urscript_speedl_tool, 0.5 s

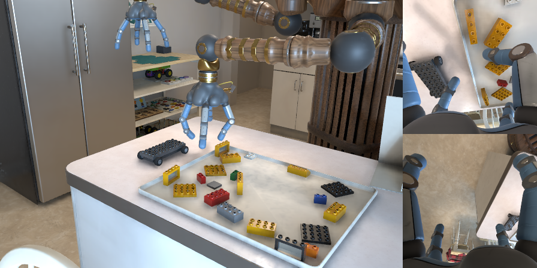R -256 206 1682, 0 100 0, 37 0 -93, 195, tips 0 -110 179, 109 0 179, 0 109 179, -109 0 179. L 20 434 1168, -2 100 -4, 100 1 -10, 73, tips 0 47 178, 146 0 158, 0 -46 178, -144 0 159. Base. Camera 1439, 0 35 94, 100 -1 0

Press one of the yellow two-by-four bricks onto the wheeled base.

speedl(in_tool([0.000, 0.001, -0.001, 0.00, 0.00, 0.00]), a=5) # right
rq_move(0) # right
set_thumb([0.000, 0.000, 0.000]) # right
set_index([0.000, 0.000, 0.000]) # right
set_middle([0.000, 0.000, 0.000]) # right
set_ring([0.000, 0.000, 0.000]) # right
speedl(in_tool([-0.019, 0.144, 0.021, -0.01, 0.05, -0.57]), a=5) # left
rq_move(160) # left
set_thumb([0.000, 0.000, 0.000]) # left
set_index([0.000, 0.000, 0.000]) # left
set_middle([0.000, 0.000, 0.000]) # left
set_ring([0.000, 0.000, 0.000]) # left
set_base([0.000, 0.000, 0.000])
